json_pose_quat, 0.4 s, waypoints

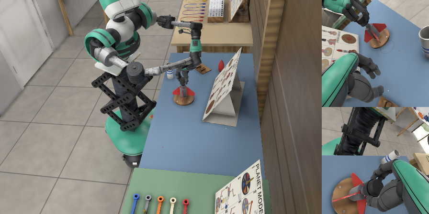R 492 -33 145, 1 1 -100, -92 39 0, 35, tips 14 21 125, 24 70 125, 6 71 125, -10 42 56, -22 42 51. L 439 226 120, 0 0 -100, -35 94 0, 23, tips 15 -28 124, 24 -66 125, 6 -66 125, -10 -40 66, -22 -39 60. Base. Camera 1163 -1250 1193, -43 61 -67, 86 50 -10
{"right": {"position": [0.492, -0.033, 0.145], "rotation": [0.004, -0.552, 0.834, 0.002], "gripper": 0.035, "thumb": [0.014, 0.021, 0.125], "index": [0.024, 0.070, 0.125], "middle": [0.006, 0.071, 0.125], "ring": [-0.010, 0.042, 0.056], "little": [-0.022, 0.042, 0.051]}, "left": {"position": [0.439, 0.226, 0.120], "rotation": [0.002, -0.178, 0.984, 0.000], "gripper": 0.023, "thumb": [0.015, -0.028, 0.124], "index": [0.024, -0.066, 0.125], "middle": [0.006, -0.066, 0.125], "ring": [-0.010, -0.040, 0.066], "little": [-0.022, -0.039, 0.060]}, "base": [0.000, 0.000, 0.000]}

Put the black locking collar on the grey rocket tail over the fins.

{"right": {"position": [0.491, -0.034, 0.139], "rotation": [0.006, -0.551, 0.835, 0.001], "gripper": 0.019, "thumb": [0.015, 0.039, 0.121], "index": [0.023, 0.062, 0.123], "middle": [0.006, 0.064, 0.122], "ring": [-0.010, 0.042, 0.057], "little": [-0.021, 0.041, 0.052]}, "left": {"position": [0.439, 0.226, 0.121], "thumb": [0.015, -0.027, 0.124], "little": [-0.021, -0.039, 0.060]}}
